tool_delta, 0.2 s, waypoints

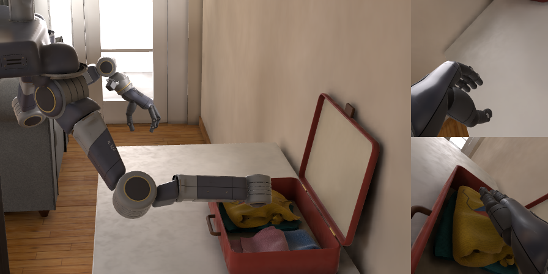R 135 824 1591, 2 95 32, 5 -32 94, 30, tips 55 104 74, 27 144 97, 4 153 102, -17 145 97, -40 123 85. L -198 735 2041, 0 100 0, -100 0 2, 50, tips 14 -15 124, 21 -79 125, 4 -80 125, -13 -79 121, -28 -82 109. Base. Camera 858, 1 35 94, 100 -2 0

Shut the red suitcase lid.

R500495484503499503499t501500500i500499501m500499501r500500500l500500500 L500500500500500500501t500500500i500500500m500500500r500500500l500500500 B500500500
